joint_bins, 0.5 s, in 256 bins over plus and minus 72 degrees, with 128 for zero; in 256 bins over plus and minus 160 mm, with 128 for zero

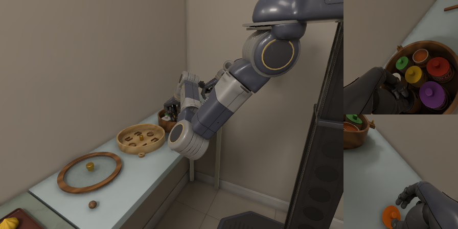R joints 90 74 -105 92 84 -39 -17, 456 -402 43, 1 1 -100, 96 29 1, 28, tips 15 25 125, 23 68 125, 6 69 125, -10 40 66, -21 39 60. L joints 26 41 -76 101 19 -78 38, 470 0 61, 0 0 -100, -93 38 0, 4, tips 15 -36 124, 24 -52 125, 6 -58 125, -10 -43 56, -22 -42 51. Torso joints 625. Base. Camera 30 731 448, 50 -78 -39, -85 -52 -5

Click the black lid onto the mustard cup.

128 124 126 126 125 130 126 30 128 133 128 128 122 128 128 123 128 128 128 128 128 128 128 128 129 129 129 129 126 128 50 127 146 132 130 115 130 128 116 130 128 128 129 128 128 128 128 128 128 128
